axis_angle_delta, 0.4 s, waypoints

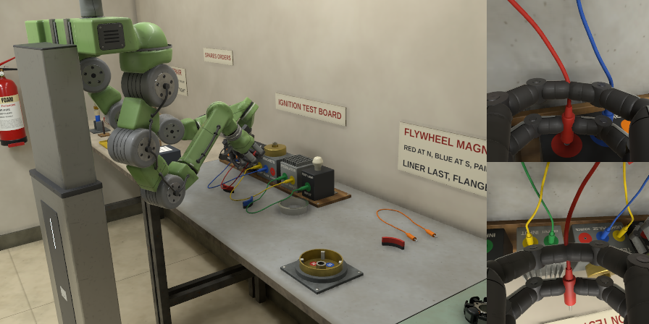R 501 -94 150, 64 16 -75, -5 99 16, 0, tips 17 -5 129, 18 4 129, -18 11 128, -18 -9 129. L 615 141 44, 3 29 -96, 10 95 29, 0, tips 18 5 129, 18 -4 129, -18 -10 128, -18 11 128. Base. Camera -551 -1405 673, 58 76 -30, 78 -62 -5

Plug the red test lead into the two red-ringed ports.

right position: 0.0 0.0 0.0; rotation: 0.02 1.00 0.10 0.1; thumb: 0.1 2.3 -2.1; index: 0.0 -3.4 -3.4; middle: 0.0 -3.5 -3.3; ring: 0.0 3.4 -3.3
left position: 1.2 -0.2 0.0; thumb: 0.2 -2.3 -2.1; index: 0.0 3.3 -3.5; middle: 0.0 3.4 -3.1; ring: 0.0 -3.4 -3.1
base: 0.0 0.0 0.0
